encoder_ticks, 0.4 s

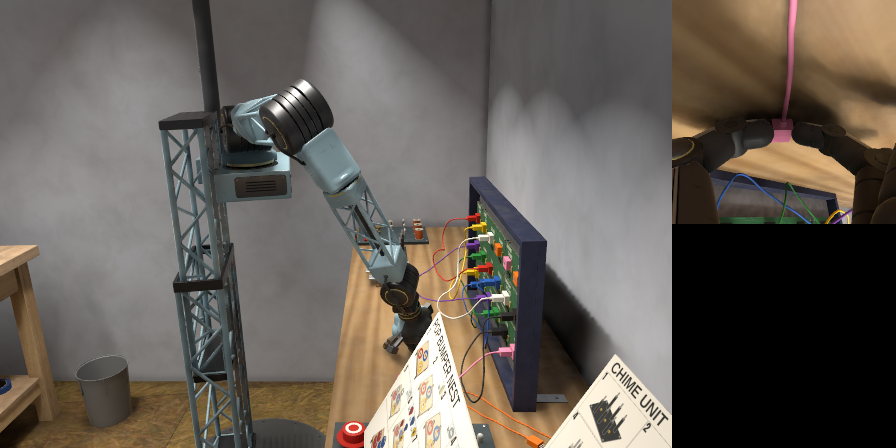R joints 76 78 30 107 -41 8 -150, 500 -326 9, 31 30 -90, -58 81 8, 15, tips 0 -22 158, 30 118 163, 0 17 160, -30 112 167. Torso joints 809. Base. Camera 187 -1568 753, 7 96 -28, 100 -9 -5
2917,2941,2389,3268,1582,2145,338,15,0,-22,158,30,118,163,0,17,160,-30,112,167,809,0,0,2048

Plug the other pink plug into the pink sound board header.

2916,2936,2386,3273,1580,2136,339,0,0,-13,154,30,111,168,0,3,153,-30,102,173,809,0,0,2048
